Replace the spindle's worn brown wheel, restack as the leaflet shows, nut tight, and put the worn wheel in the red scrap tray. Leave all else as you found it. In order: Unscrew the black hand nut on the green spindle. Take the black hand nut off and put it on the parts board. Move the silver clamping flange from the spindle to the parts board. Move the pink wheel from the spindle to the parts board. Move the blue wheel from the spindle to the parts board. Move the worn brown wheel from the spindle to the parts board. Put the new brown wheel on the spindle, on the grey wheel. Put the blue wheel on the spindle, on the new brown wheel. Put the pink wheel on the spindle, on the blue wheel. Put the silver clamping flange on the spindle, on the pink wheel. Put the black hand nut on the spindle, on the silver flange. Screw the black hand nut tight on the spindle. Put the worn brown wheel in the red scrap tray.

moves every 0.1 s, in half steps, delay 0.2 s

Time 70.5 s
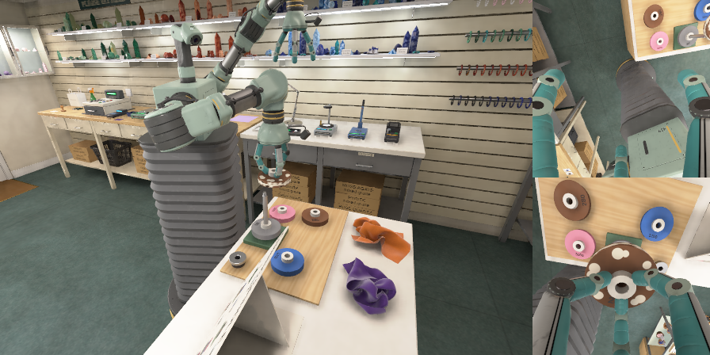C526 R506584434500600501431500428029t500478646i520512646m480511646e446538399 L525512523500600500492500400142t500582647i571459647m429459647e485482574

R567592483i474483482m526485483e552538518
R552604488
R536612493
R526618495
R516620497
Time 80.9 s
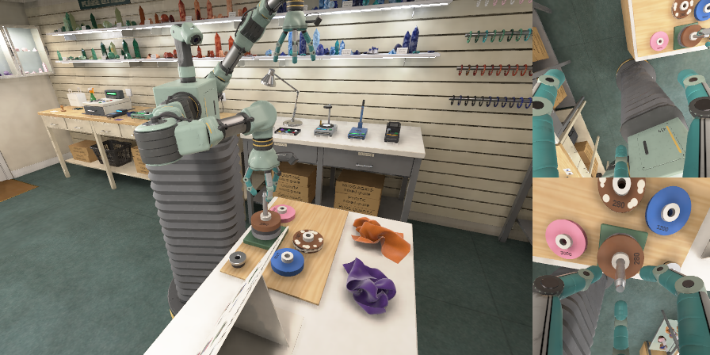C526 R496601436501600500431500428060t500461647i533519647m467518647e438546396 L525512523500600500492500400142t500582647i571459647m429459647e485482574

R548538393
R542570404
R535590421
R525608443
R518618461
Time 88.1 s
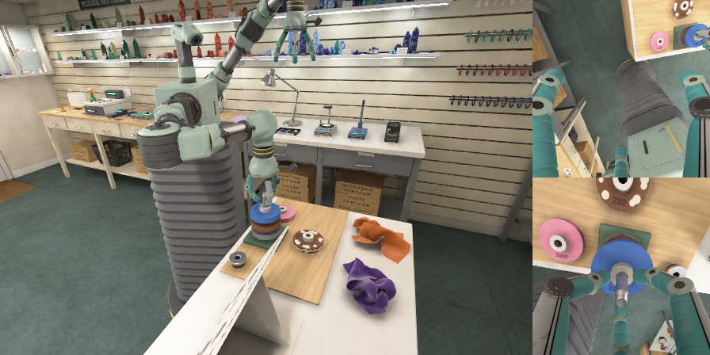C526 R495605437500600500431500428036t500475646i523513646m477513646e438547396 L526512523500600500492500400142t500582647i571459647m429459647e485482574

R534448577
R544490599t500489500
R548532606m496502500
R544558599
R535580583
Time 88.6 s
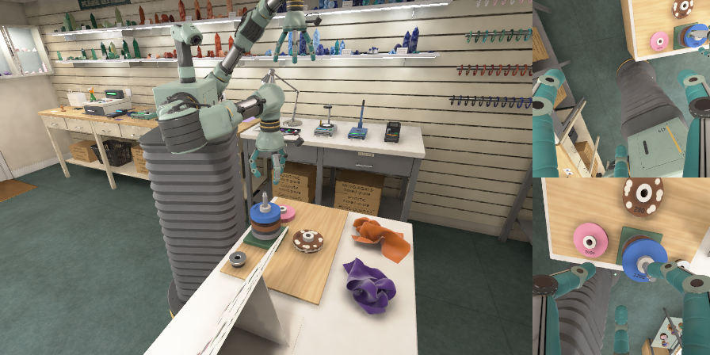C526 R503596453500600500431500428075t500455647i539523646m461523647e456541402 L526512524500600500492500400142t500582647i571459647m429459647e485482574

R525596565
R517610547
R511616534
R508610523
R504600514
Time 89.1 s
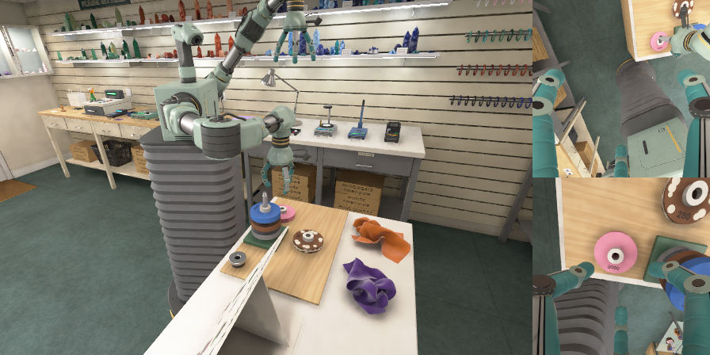C526 R510619468499600500431499428076t500454646i540523646m460523647e471553410 L525512523500600500492500400142t500582647i571459647m429459647e485482573

R501576506
R498552505
R497526503
hold
hold
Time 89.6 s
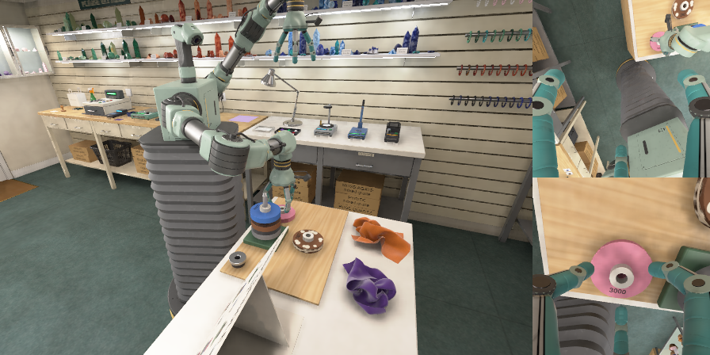C526 R511635469500600500431500428076t500454646i540523646m460523647e473561412 L526512523500600500492500400142t500582647i571459647m429459647e485482573

hold
R498512501t500504500i496498500m504498500
R497526499t500512500i490494500m510494500
R496524500t500512500i490494500m510494500
Rt500512500i490494500m511494500
Rt500512500i490494500m511494500
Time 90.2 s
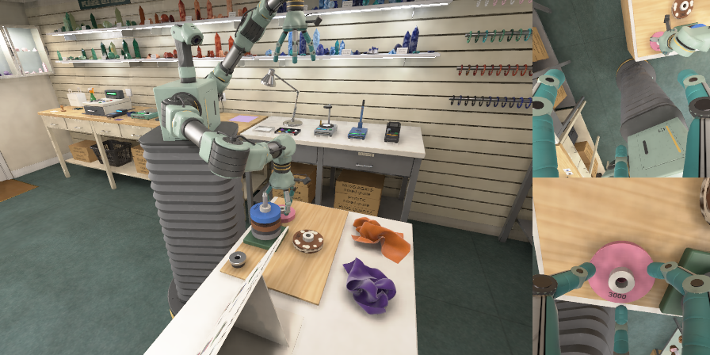C526 R510639469500600500431500428063t500461647i535520647m466520647e472564412 L526512523500600500492500400142t500582647i571459647m429459647e485482573

Rt500512500i490494500m511494500
Rt500512500i490494500m511494500
Ri489494500m510494500
Rt500504497i494497497m506496496
Rt500510494i487492492m514491491
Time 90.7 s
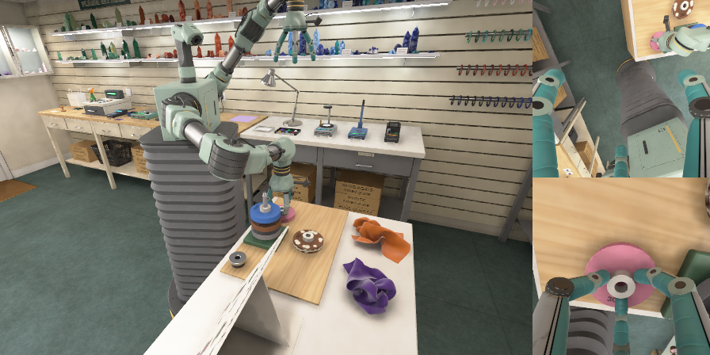C526 R510640469500600500431500428033t500476647i522513647m479513647e472564412 L526512523500600500492500400142t500582647i571459647m429459647e485482573

Rt500517490i479488486m522487485
R499494503t500517492i480489488m521488487
R499476503m520488489
R499452503
R498420501
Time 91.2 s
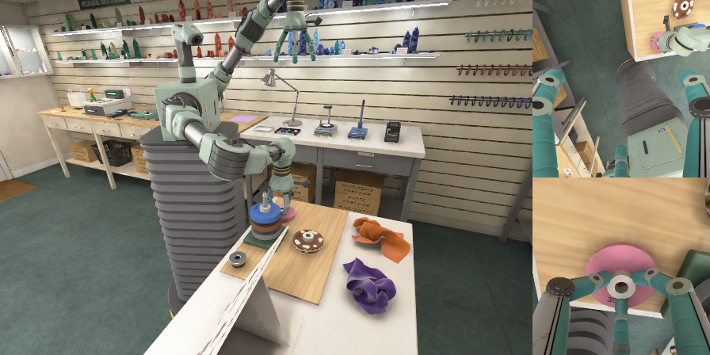C526 R510640469500600500431500428030t500477646i520511646m481511646e472564412 L526512523500600500492500400142t500582647i571459647m429459647e485482573

R495396498t500517492i480488489m521488488
R492378493t500519491i477487487m523486486
R489372485t500522489i475485484m526485483
R485374476
R481376467
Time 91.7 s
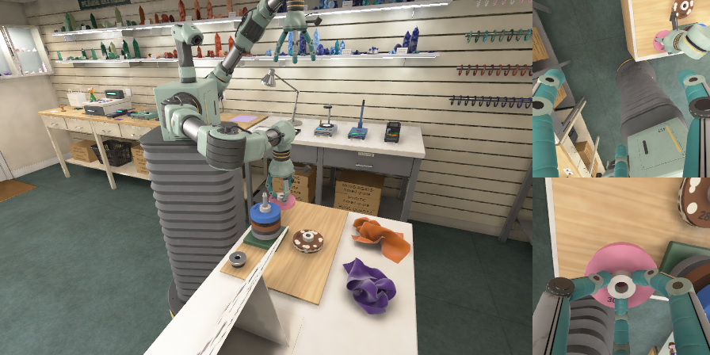C526 R510620468500600500431500428029t500477646i520511646m481511646e470552409 L526512523500600500492500400142t500582647i571459647m429459647e485482574

R473386451t500521489
R465396437
R457418419
R451440406
R450468404
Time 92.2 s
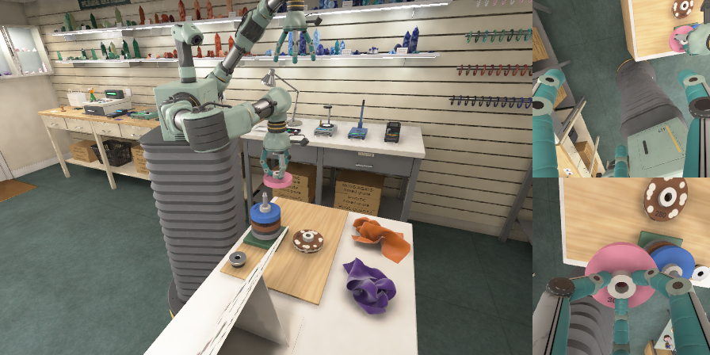C526 R505594457500600500431501428029t500478646i520511646m481511645e456540402 L526512523500600500492500400142t500582647i571459647m429459647e485482573

R455490415
R469512441m525484484
R482522469
R493518490
hold
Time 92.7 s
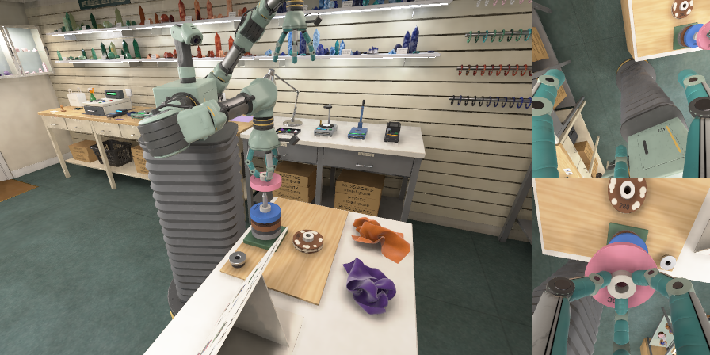C526 R496590438500600501431501428029t500478645i520512646m481511645e440542397 L525512523500600500492500400142t500582647i571459647m429459647e485482574

hold
hold
hold
R497502503
R495510504
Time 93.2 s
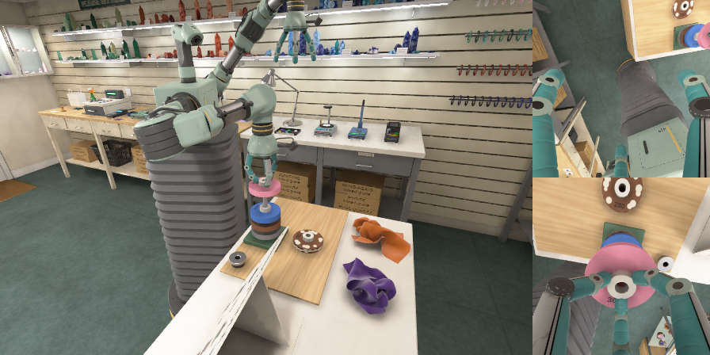C526 R495593437500600500431500428029t500478646i520512646m481511645e438543396 L526512524500600500492500400142t500582647i571459647m429459647e485482574

R498518505
R498522505
R497530503
R497538503
R496544502
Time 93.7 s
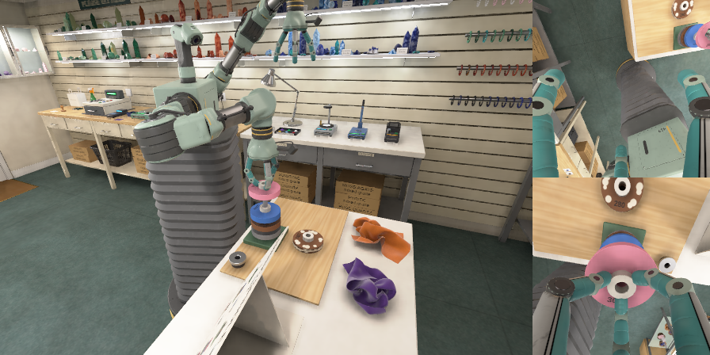C526 R495597437500600500431500428029t500478646i520512646m481511645e438544396 L526512523500600500492500400142t500582647i571459647m429459647e485482574

R496544502
R496536502i475484483
R497526503
R499514503
hold
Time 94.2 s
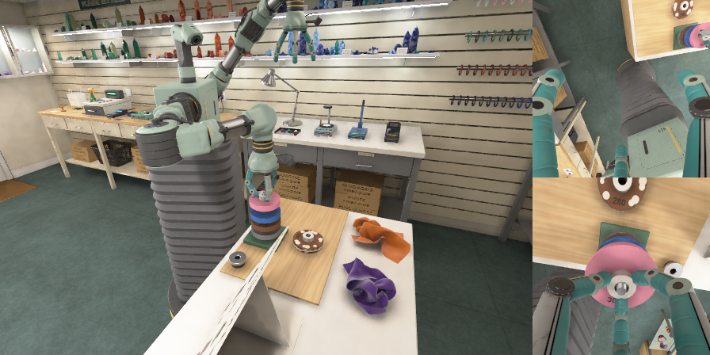C526 R495607437500600500431500428029t500478646i520512646m481511645e438548396 L526512523500600500492500400142t500582647i571459647m429459647e485482574

R499498503499500498500
hold
hold
R497496503t500516493i481487489m519488489
R497492503t500506498i493495497m507496497
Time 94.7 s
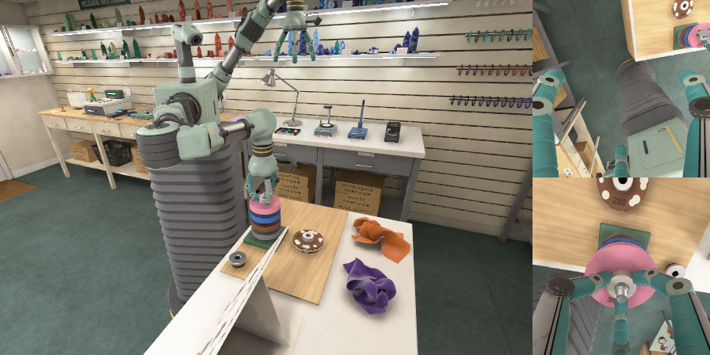C526 R495609437501600500431500428029t500478645i520512645m481511645e438548396 L525512523500600500492500400142t500582647i571459647m429459647e485482574

R499476503t500499500i501500500m499500500
R498456501t500498500i501501500m498501500e503482503
R495428498t500497500i502502500m497501500e498474501
R486414489t500497500i503502500m497502500
R468430462t500488500i511506500m489507500
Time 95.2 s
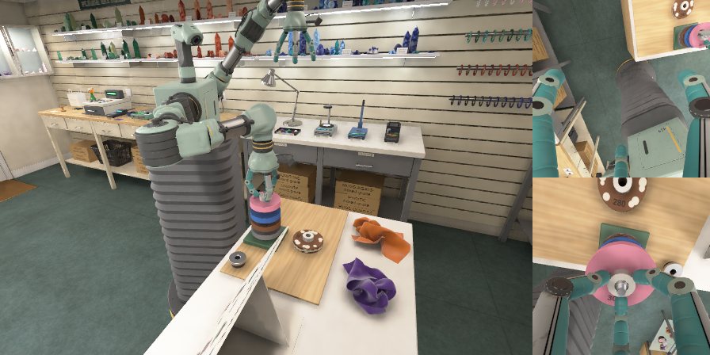C526 R495602436501600500431500428034t500475646i522513646m479512646e437546396 L526512523500600500492500400142t500582647i571459647m429459647e485482574

R447462432t500480501i518510501m482511501
R435500413t500475501i521512501m478513501
R433526409t500482500i516509500
R436550417
R446568428
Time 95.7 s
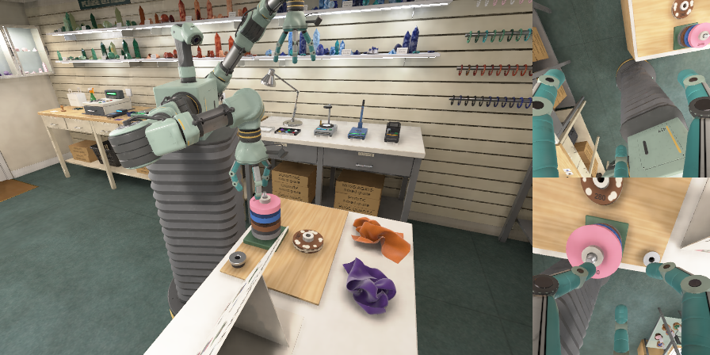C526 R486595424501600500431501428078t500452647i540523647m460523647e425547394 L526512523500600500492500400142t500582647i571459647m429459647e485482574

R455586444t500499500i502501500
R465598456t500499500e453524508
R473608470e472522506
R481610478
R487604486
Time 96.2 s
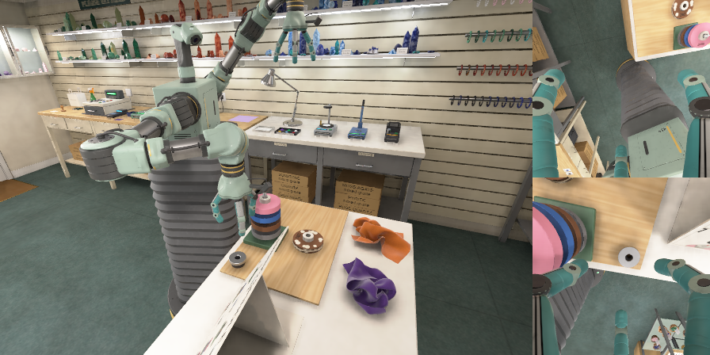C526 R475616408500600500431500428091t500446647i547527647m454527647e406555395 L526512524500600500492500400142t500582647i571459647m429459647e485482574

R490590493
R493568499
R496544502
R497522503
hold
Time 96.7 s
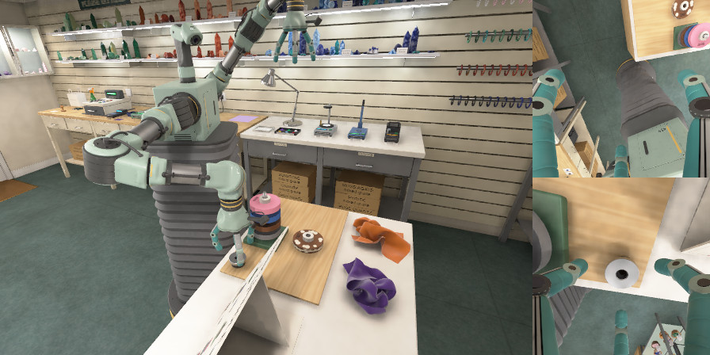C526 R473635406500600500431500428092t500446647i547527647m454527647e406556395 L526512523500600500492500400142t500582647i571459647m429459647e485482574

hold
hold
R498516501t500504500i496498500m503498500
R499534498t500512500i490494500m510494500
R499532498t500512500i490494500
Rt500512500i490494500m510494500
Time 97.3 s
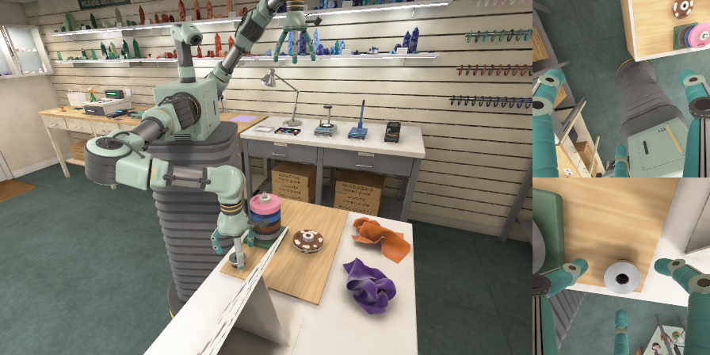C526 R473639406500600500431500428088t500448647i545526647m455526647e408556394 L525512523500600500492500400142t500582647i571459647m429459647e485482574

Rt500512500i490494500m511494500
R497496503t500512500i489494500m511494500
Rt500502499i497498499m504498499
Rt500506499i492496498m508495498
Rt500509498i488493497m512493496
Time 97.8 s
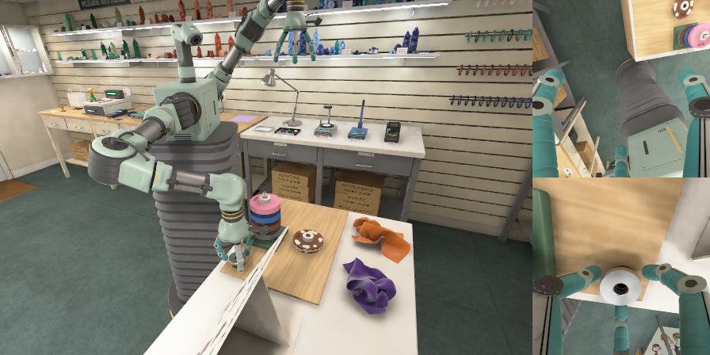C526 R473642406500600500431500428051t500467647i530517647m471517647e409556394 L526512523500600500492500400142t500582647i571459647m429459647e485482574

Rt500511498i488493497m512493496
hold
R499494503
R499478503
R499456503i489494496
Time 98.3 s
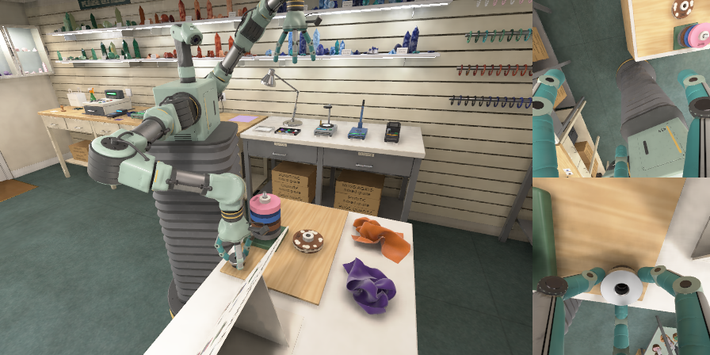C526 R473642406501600500431500428047t500469646i528516646m473516646e409555394 L526512523500600500492500400142t500582647i571459647m429459647e485482574

R500426504
R501402508
R507384515
R512378521
R518380531
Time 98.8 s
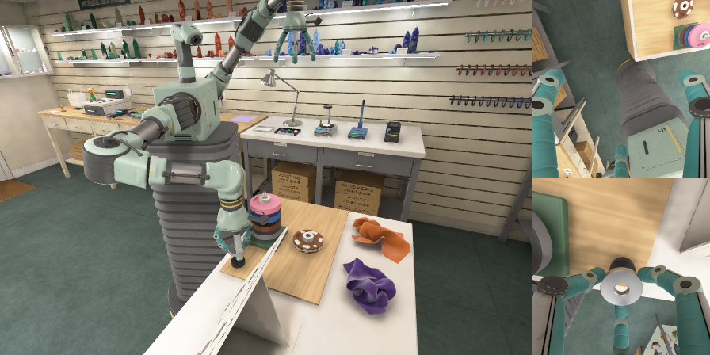C526 R474629406501600500431501428047t500469646i527516646m473516646e405555395 L525512523500600500492500400142t500582647i571459647m429459647e485482574

R526386543
R537398558
R548412573
R556434586
R561454593
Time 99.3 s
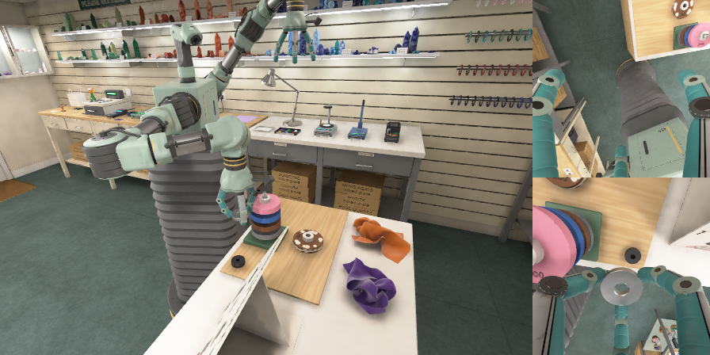C526 R480603415501600500431501428047t500469646i527516646m473516646e415551394 L526512523500600500492500400142t500582647i571459647m429459647e485482574

R561478591e603464511
R552498582e593472513
R534514555
R517524532
R506518513
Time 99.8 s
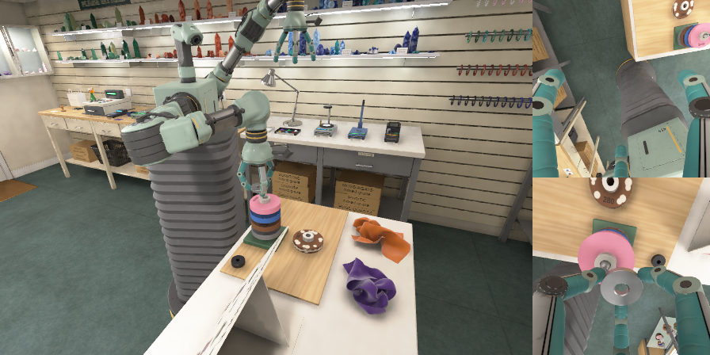C526 R493597433500600499431500428047t500469646i527516646m473516646e434545395 L526512523500600500492500400142t500582647i571459647m429459647e485482574

hold
hold
hold
hold
hold
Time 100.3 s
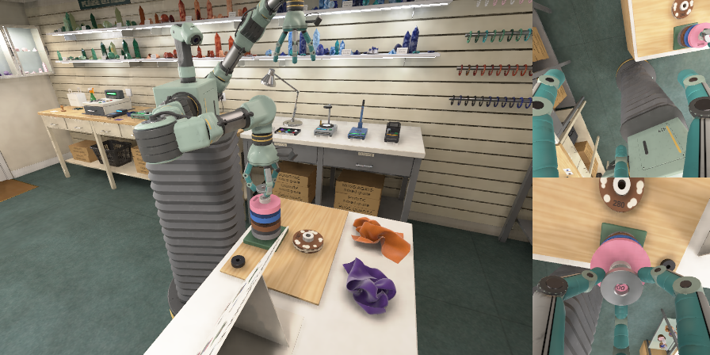C526 R495600436500600500431500428047t500469646i527516646m473516646e438545396 L525512523500600500492500400142t500582647i571459647m429459647e485482574

hold
R497502503
R497508503
R497516503
R499520503
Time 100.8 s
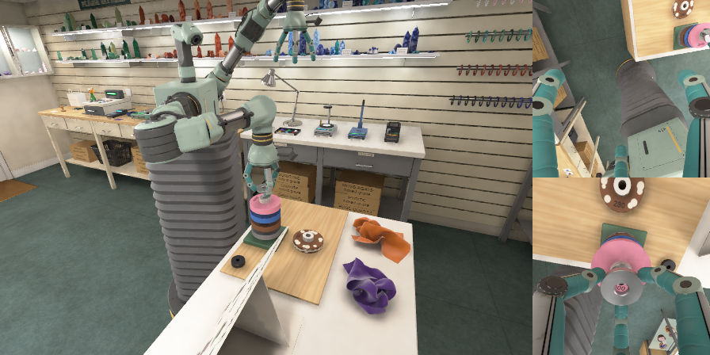C526 R495601437501600500431500428047t500469646i527516646m473516646e438545396 L526512523500600500492500400142t500582647i571459647m429459647e485482574

R499526503
R497528503
R497520503
Rm511495497
R499498503500500500500
